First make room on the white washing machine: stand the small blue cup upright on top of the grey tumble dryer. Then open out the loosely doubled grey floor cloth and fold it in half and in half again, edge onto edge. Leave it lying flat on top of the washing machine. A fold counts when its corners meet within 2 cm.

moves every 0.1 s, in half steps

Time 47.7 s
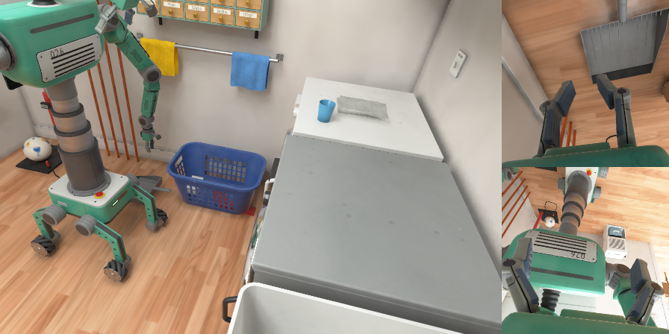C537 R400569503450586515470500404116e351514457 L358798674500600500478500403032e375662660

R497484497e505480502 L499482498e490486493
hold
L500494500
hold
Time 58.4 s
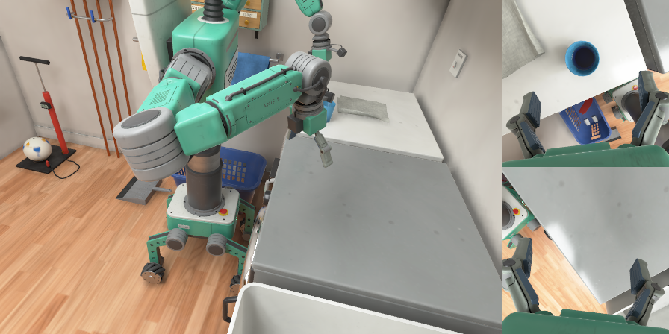C537 R545611414522597514555500416116e464577362 L578616541523597489454501411116e509505573

L501504502
L503512501499500498491
L508526499498500496500
L512538497498500496483
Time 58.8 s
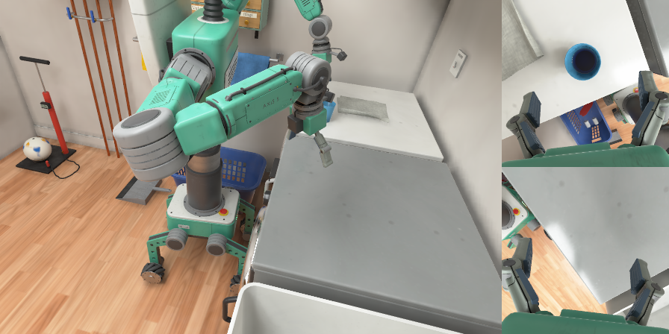C537 R545611414522597514555500416116e464577362 L580620541524596488454501411114e511506572

L515550494497500497500
L518556492496500495482
L519558494498500495500
L517556495497500493491
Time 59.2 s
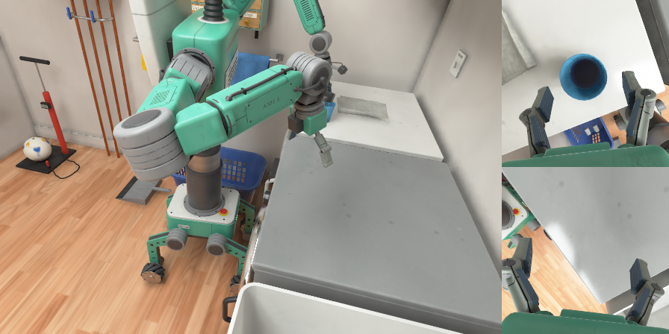C537 R545611414522597514555500416116e464577362 L584632539527595486454500411086e521512569

L517552495
L515544495498500495494
L512532497
L504522500498500496500
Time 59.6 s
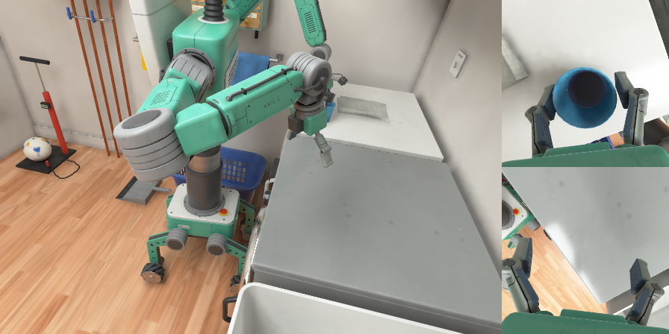C537 R545611414522597514555500416116e463577362 L587642537530594485454500411075e529519566

L501510502
hold
hold
L498496501498500501482
hold
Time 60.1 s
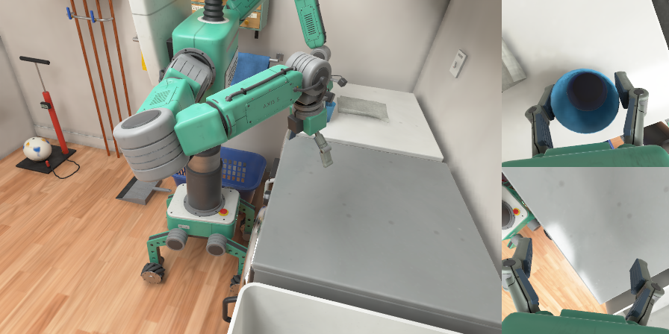C537 R545611414522597514555500416116e463577362 L588642537530594484454500411075e530520566

hold
hold
hold
hold
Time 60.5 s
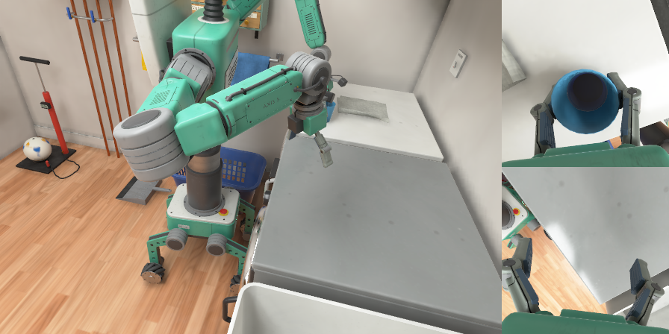C537 R545611414522597514555500416116e463577362 L588642537530594484454500411059e530520567

hold
L499498503500500500497
hold
hold
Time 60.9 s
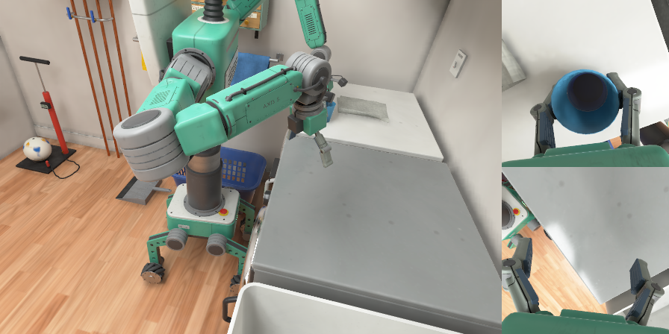C537 R545611414522597514555500416116e463577362 L588643537530594484454500411058e530520567

hold
hold
Le506502504
Le509502511
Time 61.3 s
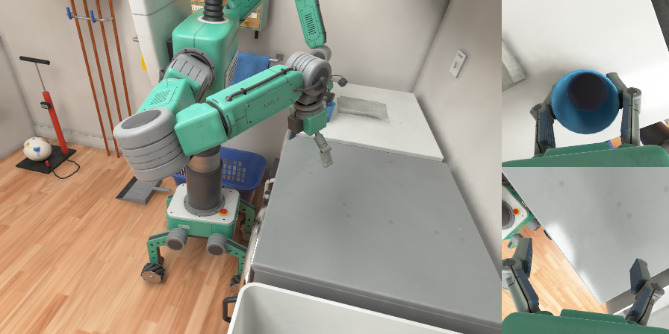C537 R545611414522597514555500416116e463577362 L588643537530594484454500411058e531520567

Le510502513
Le511504515
Le511504515
Le512504517
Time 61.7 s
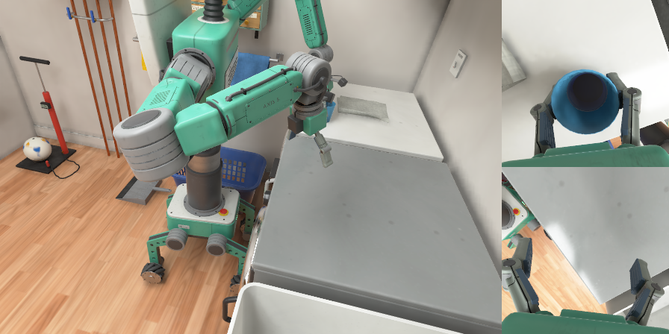C537 R545611414522597515555500416116e463577362 L588643537530594484454500411058e532520571

Le513504519
Le514506522
Le518506525
L496498502e520508531
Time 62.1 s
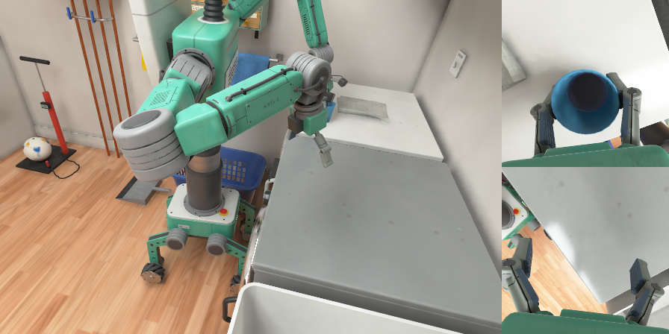C537 R545611414522597514555500416116e463577362 L588643537530594484454500411058e535520575

Le523510538
Le527514547
Le535520559
Le540530570
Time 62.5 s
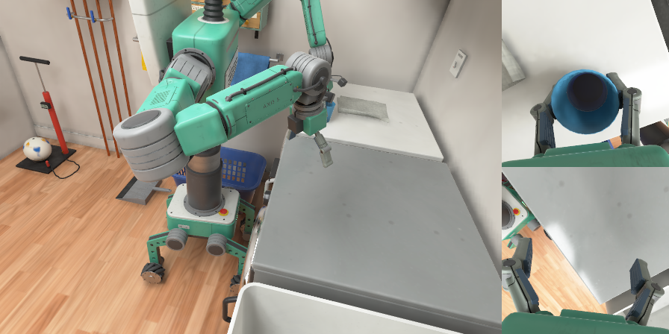C537 R545611414522597515555500416116e463577362 L587643537530594484454500411058e539522585

Le546540580
Le549552586
Le547562586
L498494501e532548558
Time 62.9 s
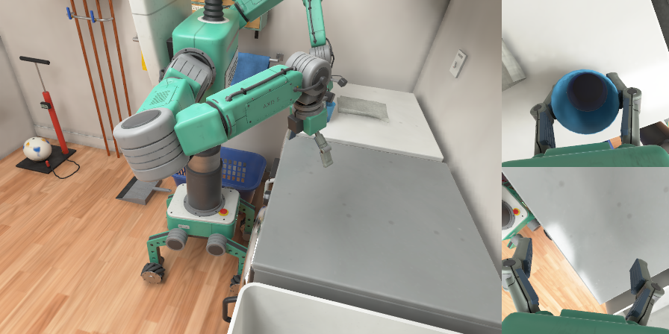C537 R545611414522597515555500416116e463577362 L587643537530594484454500411058e549532603

L497490499e510516517
L496480495
L497472493
L497464488
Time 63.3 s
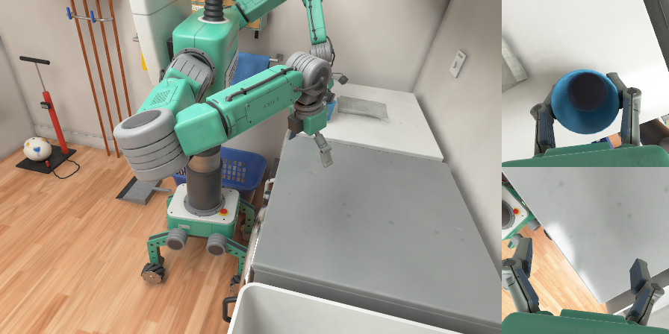C537 R545611414522597514555500416116e463577362 L587639536530594484454500411058e549533606

L496458482500502500500
L493458468500504500500
L491462454500506500500
L489470439500508500500e505502463
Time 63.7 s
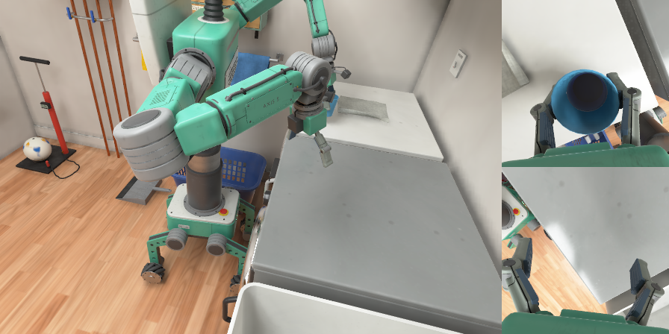C537 R545611414522597514555500416116e463577362 L586632529530594484452500412058e547530603

L487478427499510498500e510510454
L485488417499514498500
L484494409500516500500
L483494402500516500500e513526426
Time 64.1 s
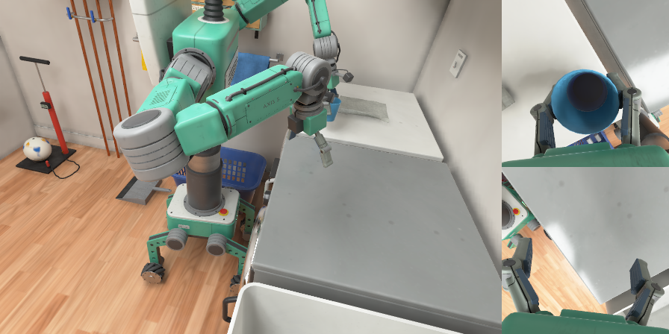C537 R545611414522597514555500416116e463577362 L584629512528594481444500417058e549532591

L482496401498516501500e512530427
L482496401497516499500e510534428
L483496402497516499500e507536427
L483496402499516498500e508544429
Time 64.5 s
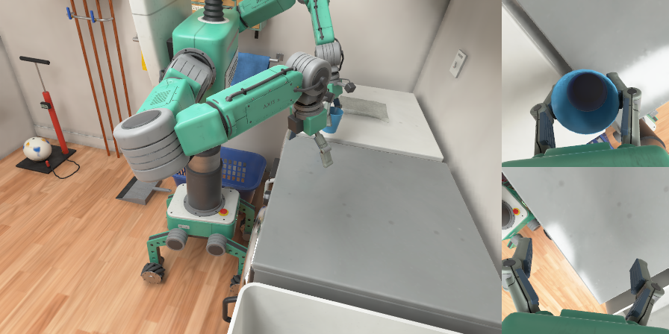C537 R545611414522597514555500416116e463577362 L581629490526594478435500424058e550538576

L483496402499516498500e508552429
L482500405498516501500
L485502411498514501500
L487508421499512498500
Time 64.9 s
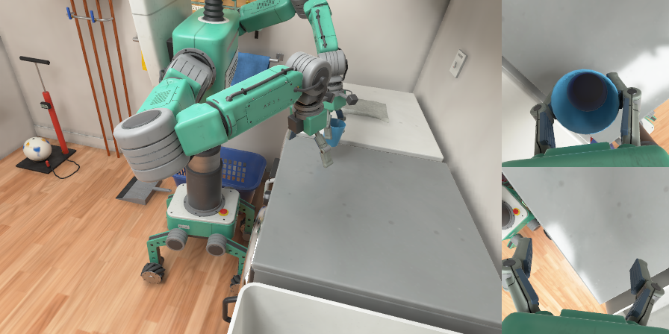C537 R545611414522597514555500416116e464577362 L578629469522594475427500432058e551548561

L486516429499510498500
L488524444497508499500e492550447
L490532458497506499500e499556459
L495534474e505558472
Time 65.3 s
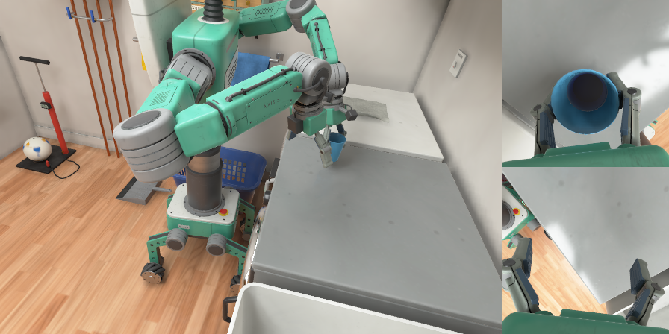C537 R545611414522597514555500416116e464576362 L576635455521594474422500437058e549558550

L495532485e507554482
L497526493e507546486
L497518497e504534489
L498512501e503528492
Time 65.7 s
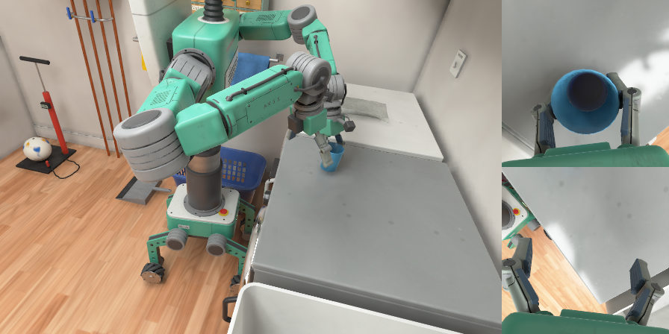C537 R545611414522597514555500416116e464576362 L575642453521594474422500437058e550566548

L498504501e499516492
hold
L497498503
hold
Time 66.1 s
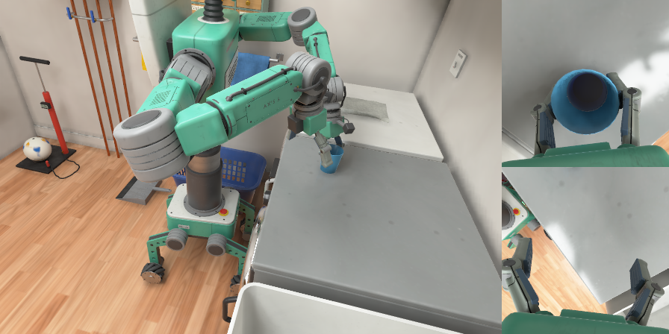C537 R545611414522597514555500416116e464576362 L575643452521594473422500437058e551567548

hold
hold
hold
L499498503500500500518
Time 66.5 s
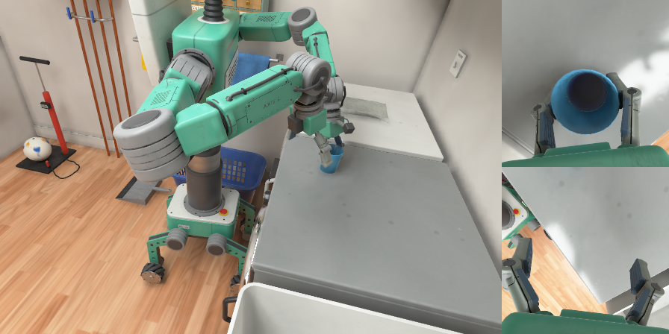C537 R545611414522597514555500416116e464576362 L575643452521594473422500437058e551567548

L499496503
L497490503500500500530
L494476507
L491460510
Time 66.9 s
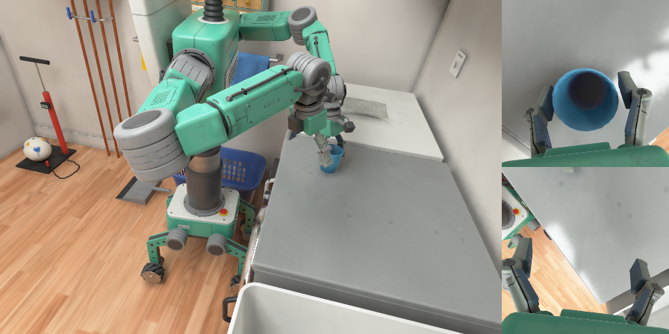C537 R545611414522597515555500416116e464576362 L575641453521594473422500437090e551566549

L488442516
L491428524e500464520
L497432538501496502500e506466533
L505444555502494504503e511468541
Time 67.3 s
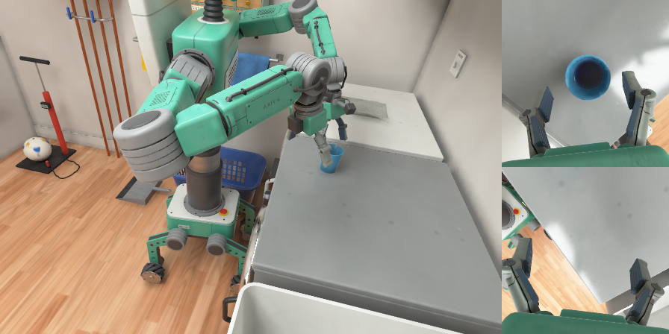C537 R544611414522597515555500416116e464576362 L574628458521594474423500436090e551557555

L517462573502490505500e516472552
L528476588504488505506e519480564
L533488599505484507500e522488569
L536490602506484508500e518490571
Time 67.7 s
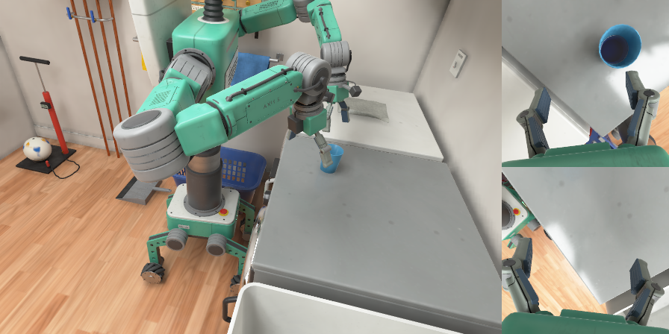C537 R545611414522597515555500416116e464576362 L579622475520595478429498430096e555551570

L537490604506484508500e516492572
L537490604505484507504e514494571
L537490604505484507500e509494570
L535492605506484508500e507498569
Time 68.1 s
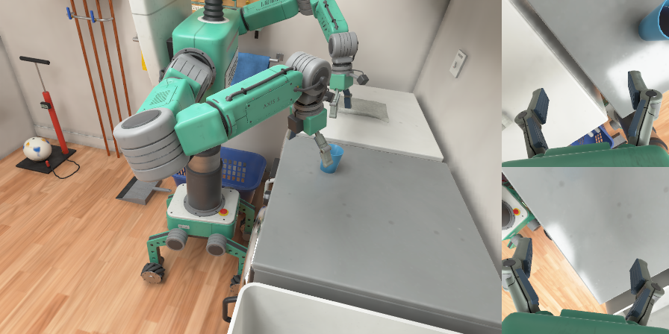C537 R545611414522597515555500416116e463577362 L587621497517597483438497422100e558548587

L534492603506484508500e503500566
L536490602505484507505e500500565
L536492602505484507500e500502564
L536490602505484507500e498504560
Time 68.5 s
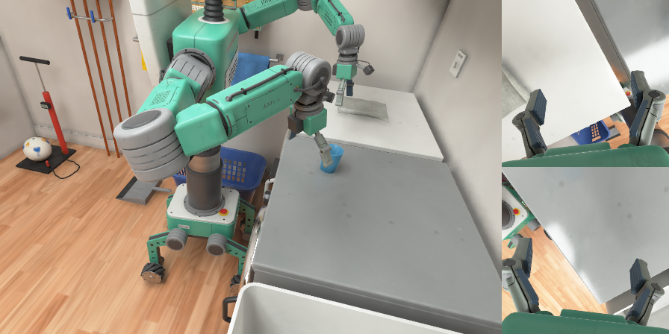C537 R545611414522597515555500416116e463577362 L595620519514598488448497415105e558548603

L537492604506484508500e495506559
L536492602506484508504e494508555
L536490602505484507500e492506552
L536490602505484507500e491508550
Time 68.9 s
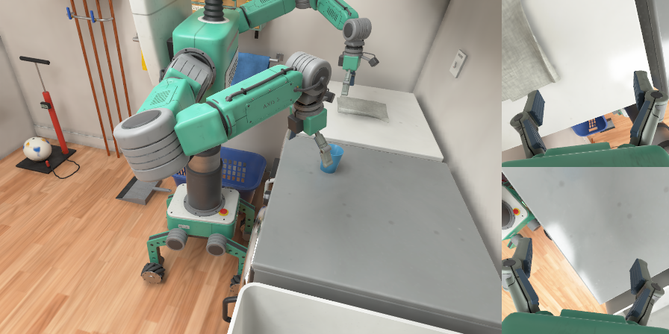C537 R545611414522597515555500416116e463577362 L603618540509599493458497409109e556549617

L536490602505484507500e490508546
L536490602505484507505e490510542
L536490602505484507500e492510536
L534490601505484507500e492510532
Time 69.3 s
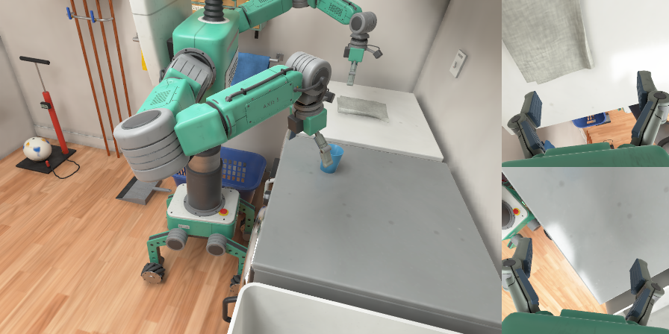C537 R545611414522597515555500416116e463577362 L612617562505600496470498405114e553550628

L531492591505486507500e495510524
L526494578505488507500e498512516
L519494557503492503500
L511496535503494501500
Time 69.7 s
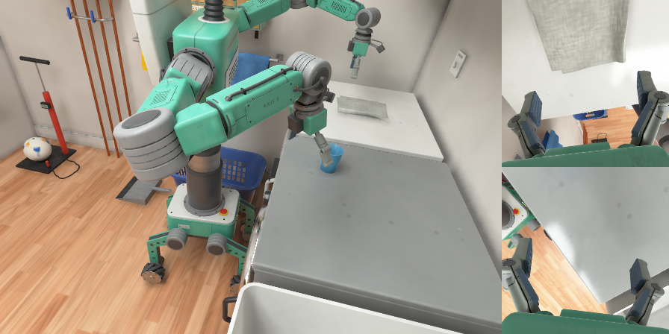C537 R545611414522597514555500416116e463577362 L617616579500600499478499402114e552552633

L505494515
hold
L497498503
L497498503
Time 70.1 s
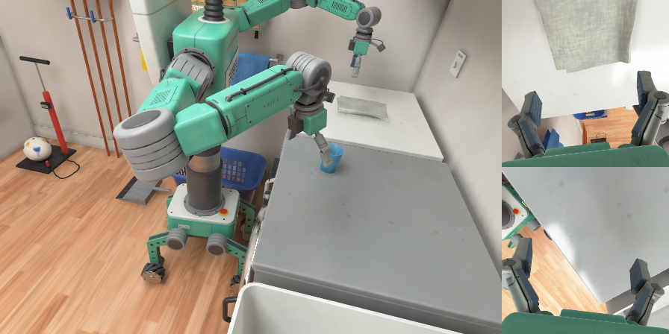C537 R545611414522597514555500416116e463577362 L618616580500600500480500402114e552552633

hold
hold
hold
L497498499
hold
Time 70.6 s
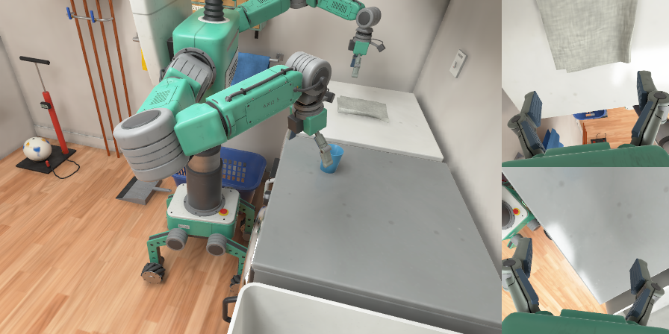C537 R545611414522597514555500416116e463577362 L618616580500600500480500402114e552552633

hold
hold
L504506505
L513516505499502498481
L526532504498504496500
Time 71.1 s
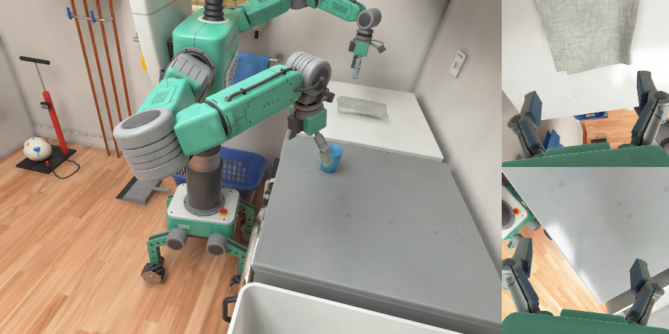C537 R545611414522597514555500416116e463577362 L620618580501600500479500402114e552553633

L537546504498506495460
L547560503497508493500
L554568504499508492462e528554474
L555570506499508492500
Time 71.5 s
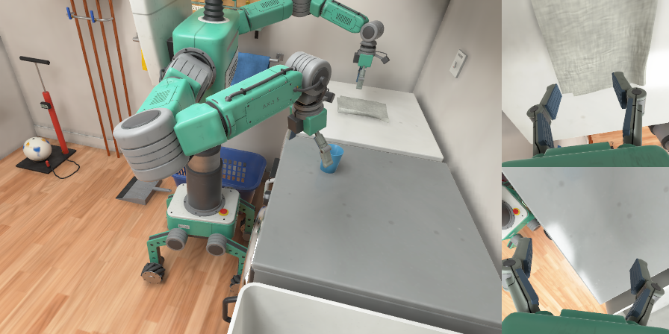C537 R545611414522597514555500416116e463577362 L630630581505600499474500403061e557561629

L551568506498506490484
L539560505499504492500
L526552504498504495500
L512540503
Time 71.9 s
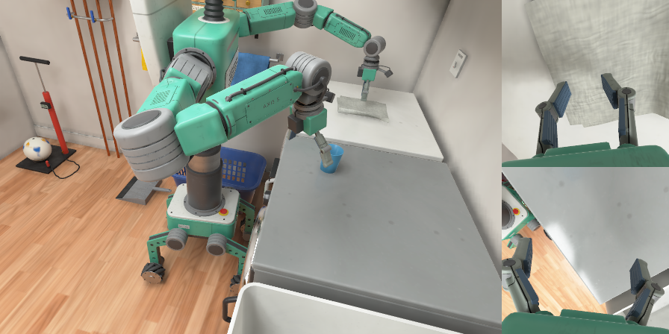C537 R545611414522597514555500416116e463577362 L639644582509600497470500405045e561570624

L503530503
L500520500
L498516501
L496508502
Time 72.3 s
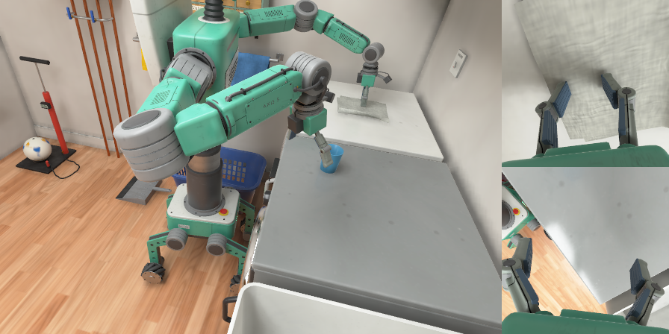C537 R545611414522597514555500416116e463577362 L640649582509599497470500405045e562573623

L497504503
hold
hold
L496504502500500500490
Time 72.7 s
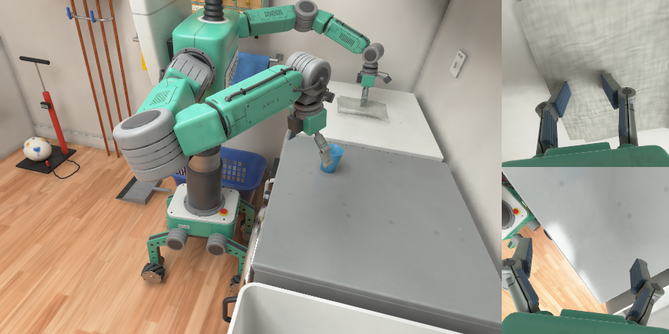C537 R544611414522597514555500416116e463577362 L640649582510599497470500405045e562573623

L496502500500500500490
L497502497500500500490
L497504497498500501490
L497504499498500501490
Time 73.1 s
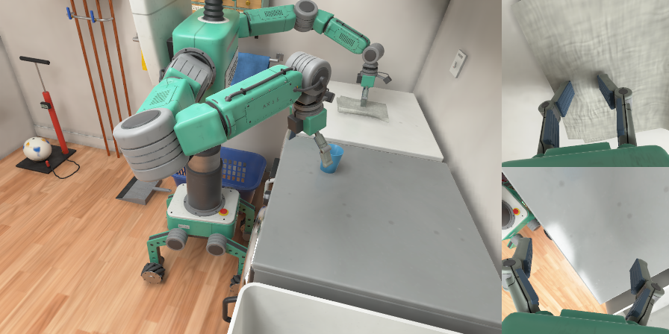C537 R545611414522597514555500416116e463577362 L639649581510599497470500405036e562573622

L496504500500500500490
L495504498500500500490
L495502498498500501490
L497504497498500501490
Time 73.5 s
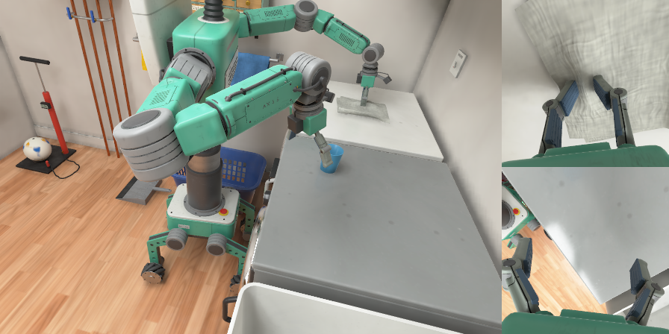C537 R544611414522597514555500416116e463577362 L639649580510599497470500405018e562572622

L497506499500500500491
L496504502500500500492
L496504502500500500495
hold
